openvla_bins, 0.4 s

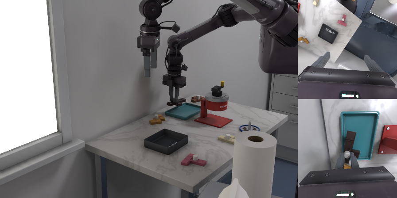R 126 0 2033, 1 94 33, 83 18 -53, 18. L 6 -105 1418, 1 95 33, -19 32 -93, 110. Base. Camera 743, 0 -94 -33

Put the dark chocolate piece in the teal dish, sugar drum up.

126 129 125 128 100 117 34 128 128 128 128 128 128 255 128 128 128
